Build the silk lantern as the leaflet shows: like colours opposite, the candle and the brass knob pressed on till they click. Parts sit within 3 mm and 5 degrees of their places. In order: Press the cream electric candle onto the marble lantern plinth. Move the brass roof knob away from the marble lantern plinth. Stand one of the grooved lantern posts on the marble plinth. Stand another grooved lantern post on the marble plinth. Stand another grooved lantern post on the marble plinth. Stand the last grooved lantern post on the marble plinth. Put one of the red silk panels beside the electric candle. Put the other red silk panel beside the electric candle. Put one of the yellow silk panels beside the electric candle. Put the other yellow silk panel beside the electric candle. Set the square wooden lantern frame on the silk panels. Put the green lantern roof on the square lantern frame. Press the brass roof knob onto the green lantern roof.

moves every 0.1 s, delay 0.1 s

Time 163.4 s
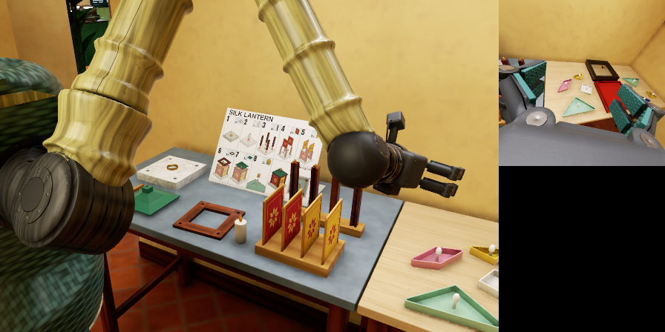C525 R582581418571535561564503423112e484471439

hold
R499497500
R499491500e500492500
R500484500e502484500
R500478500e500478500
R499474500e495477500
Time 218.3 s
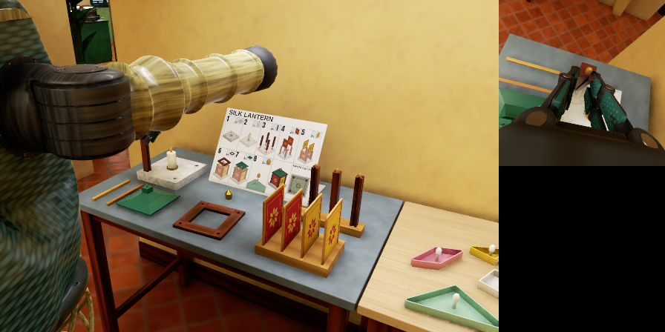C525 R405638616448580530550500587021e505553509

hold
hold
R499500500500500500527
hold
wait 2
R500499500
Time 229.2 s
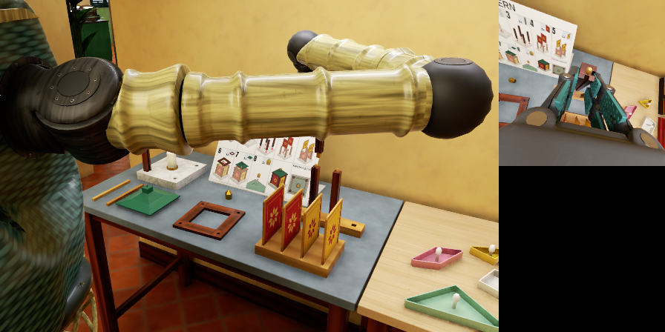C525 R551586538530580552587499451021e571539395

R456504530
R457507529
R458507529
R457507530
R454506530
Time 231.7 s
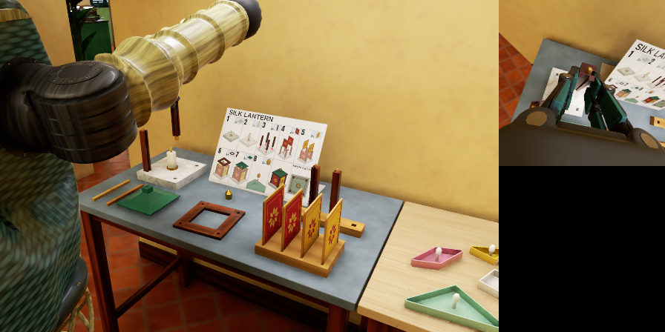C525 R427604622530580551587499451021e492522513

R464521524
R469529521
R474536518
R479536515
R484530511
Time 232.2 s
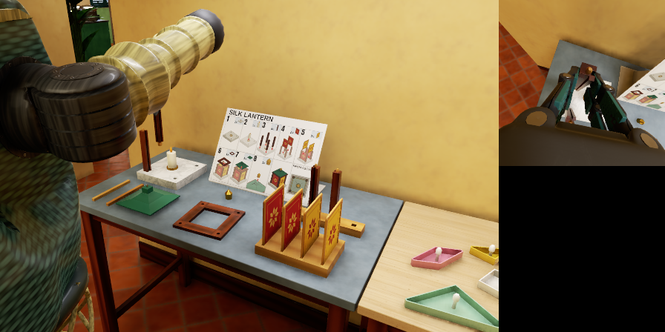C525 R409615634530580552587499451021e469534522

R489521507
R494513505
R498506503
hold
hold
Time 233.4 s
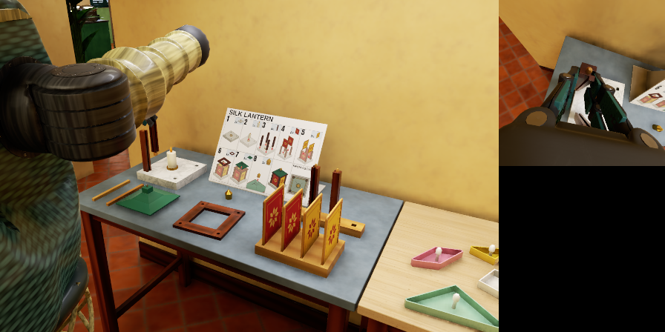C525 R402628639530580552587499451021e461542524

hold
hold
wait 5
R508501503
R518504506
R527507510500501501500
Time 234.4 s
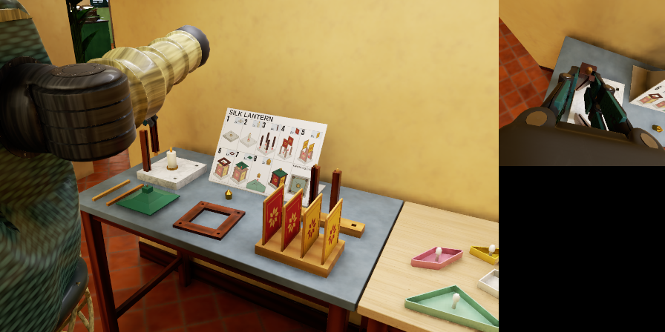C525 R403628639530580552587499451021e462543524

R530508512
R524509509
R513508505
R505504502501500499500
hold
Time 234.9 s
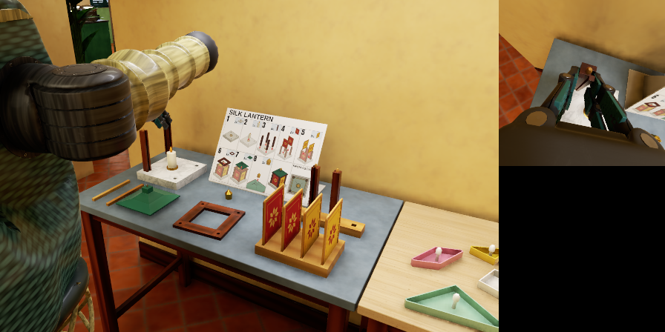C525 R416633644530580552587500450021e467546524

hold
hold
R500500500
R499502500
R499504499
R500505499
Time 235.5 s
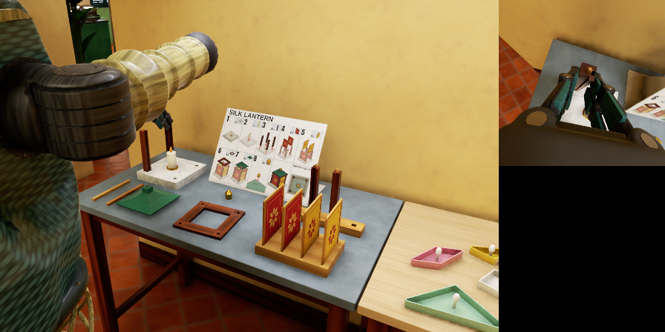C525 R416633644531580552587500450021e467547524

R500505500
R500505500
R500498500
hold
hold
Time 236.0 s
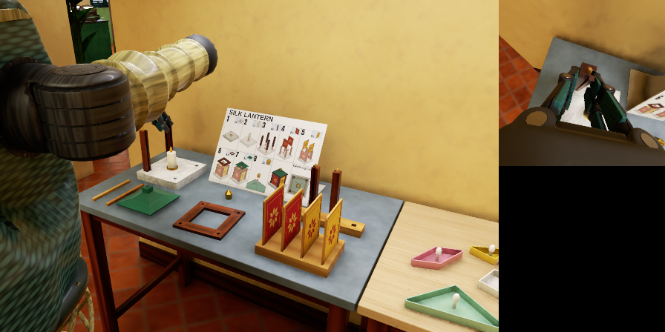C525 R416636644530580552587500450021e466548524

hold
hold
hold
R500499499
R501497499
R502497500
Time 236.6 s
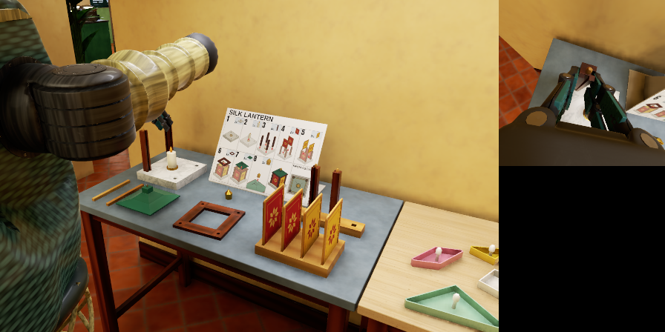C525 R416635644530579553587500450021e467547524

hold
R501501500
R500503500
R500499500
hold
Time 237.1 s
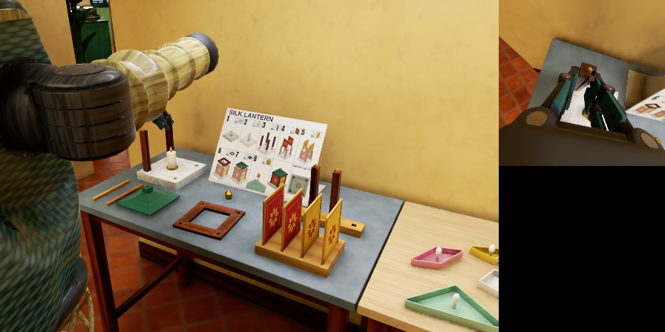C525 R417634644530579553587500450021e467547524

hold
hold
hold
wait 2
R499500499
R497499499
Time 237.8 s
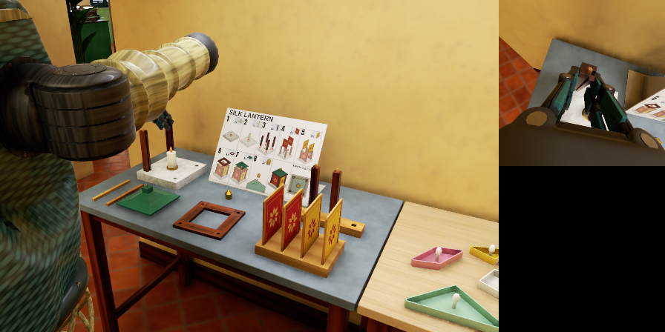C525 R417634644531580552587500450021e467547524

R496499500
R496500500
R498502499
R499503499
R500504500
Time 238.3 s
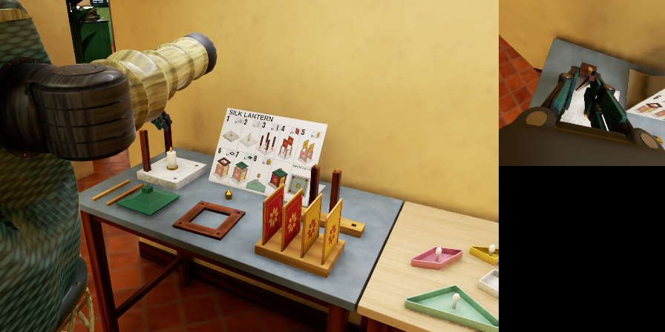C525 R416635644531579553587500450021e466547524

R500505500
R499505500
R499504500
R500504499
R500504500
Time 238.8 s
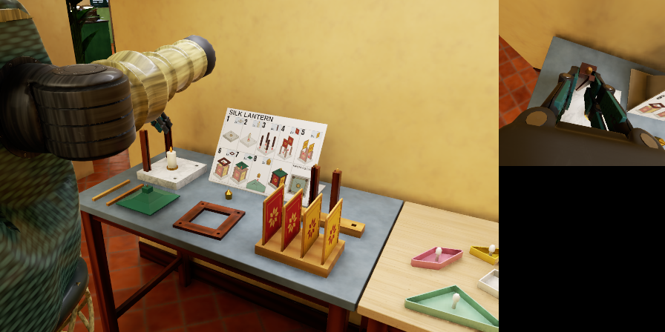C525 R415637644531579552587499450021e465549524

R500504500
R500504500
R500504500
R500499500
hold
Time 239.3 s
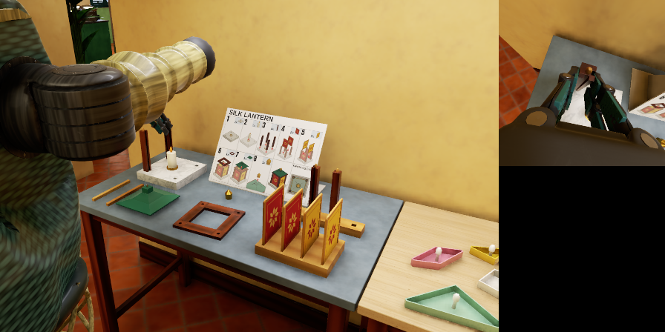C525 R415639644531579553587500450021e465550524

hold
hold
hold
hold
R500500500500500500527
hold
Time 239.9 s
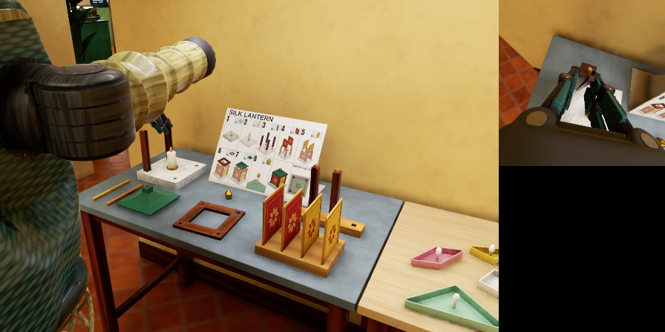C525 R416639644531579552587500450021e465550524

hold
hold
hold
hold
R499494500
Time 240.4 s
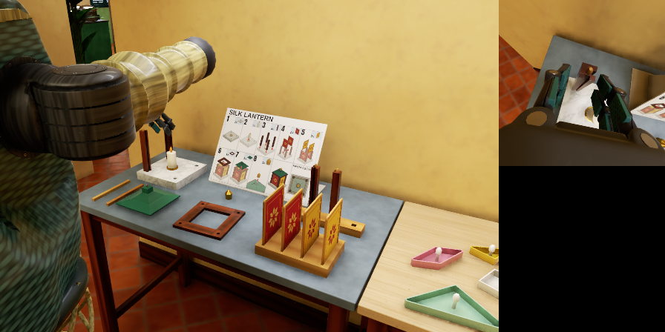C525 R416639644531579552587500450048e465550524

R499485499
R500475499
R501466499
R503463498
R506466495
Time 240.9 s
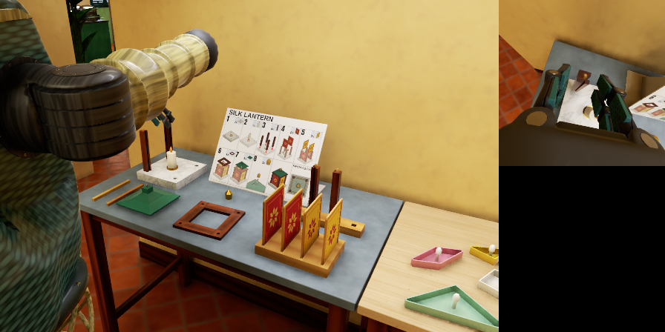C525 R416631644531579553587500450048e467543523

R513477489
R522490482
R531498476
R539501470
R542501467
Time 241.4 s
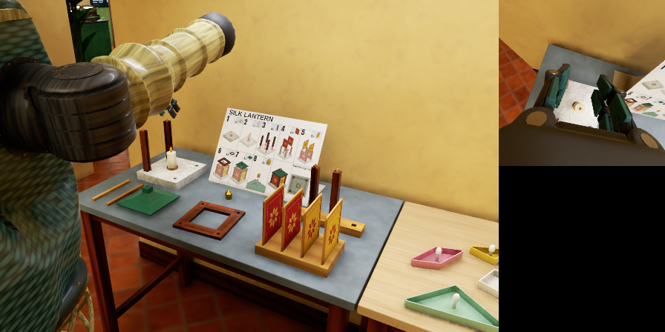C525 R423618638531579553587500450048e481534519

R543501466
R543502465
R544501465
R543501466
R544502466e544497470
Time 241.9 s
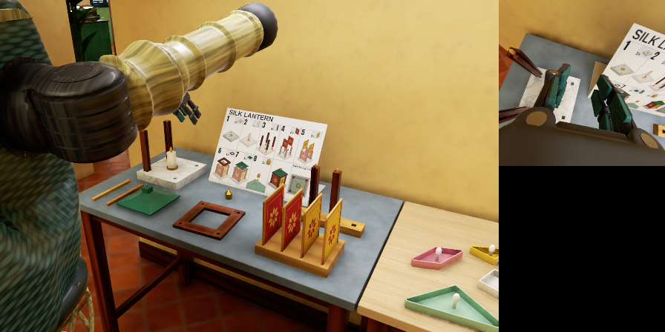C525 R448619618530579553587500450048e507527506

R544502466
R544502465
R543501466499500500500
R543501466
R543501466
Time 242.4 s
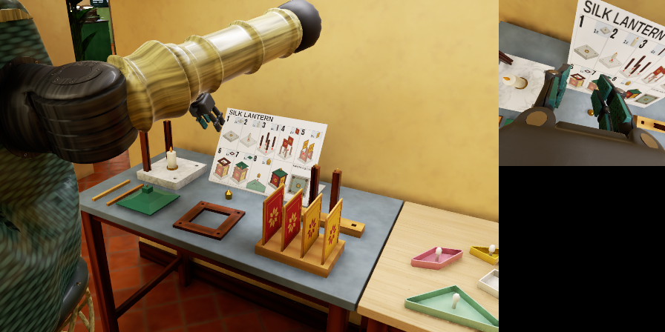C525 R472619599530579553587500450048e530525488

R543501466
R543501466
R543501466e533506455
R543501465
R542501466
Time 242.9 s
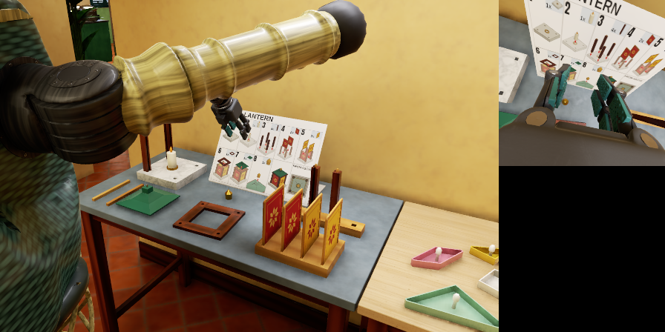C525 R495620580530580553587500451048e549526465

R542501466
R542501466
R542500466
R543501465
R542500466
